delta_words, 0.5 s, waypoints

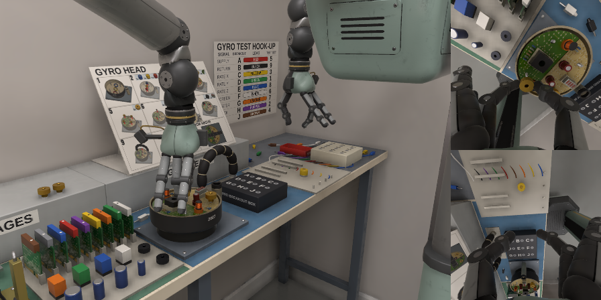R 211 225 1080, 0 100 0, 76 0 -65, 36, tips 0 -28 144, 23 101 130, 0 26 147, -23 101 131. L -88 299 726, 1 100 0, 19 0 98, 20, tips 0 21 145, 23 -91 138, 0 -16 146, -23 -92 138. Base. Camera 427, 0 28 96, 100 0 0

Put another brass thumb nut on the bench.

R right 0 open 1t500500500i500502498m500500500r500502498 L left 82 up 31 away 27 ccw 18 close 15t500493498i500511506m500512496r500507504 B500500500
